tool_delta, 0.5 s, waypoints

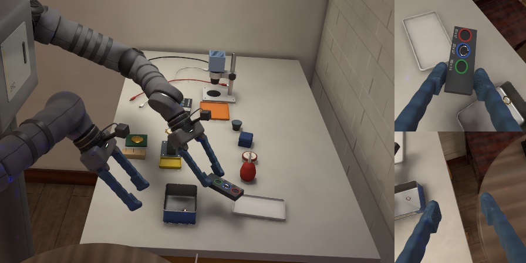R -91 760 946, 63 77 -9, -14 -1 -99, 60. L 98 846 1145, 56 70 -43, -63 3 -78, 39. Camera 944, 3 52 85, 100 -7 0

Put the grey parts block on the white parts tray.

R500500500500500500500 L536453555537498459491
